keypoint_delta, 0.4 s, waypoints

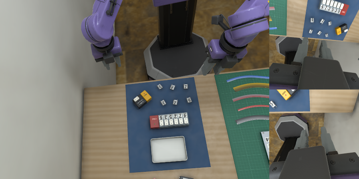R -178 721 431, 0 100 0, -97 0 -24, 32. L 156 661 348, -25 96 -7, -96 -26 -10, 30. Camera 1680, -12 91 40, 99 13 0

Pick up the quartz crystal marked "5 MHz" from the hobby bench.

R641578488497500511506500487 L548605480410418485386461473
